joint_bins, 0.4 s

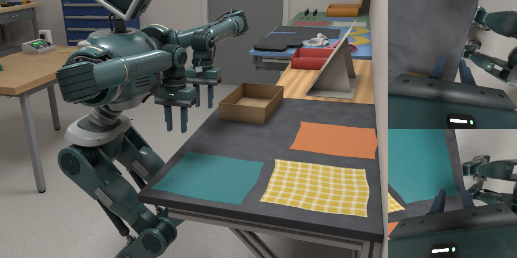R joints 116 60 -101 134 -73 90 -18, 314 -210 896, -1 0 -100, -100 -1 1, 34. L joints 107 20 -91 118 106 -87 7, 314 15 895, 0 0 -100, -100 1 0, 34. Torso joints 256. Base. Camera 803 -1271 1358, -35 86 -37, 93 37 -4

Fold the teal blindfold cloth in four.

128 128 128 128 128 128 128 79 128 128 128 128 128 128 128 79 128 129 80 128
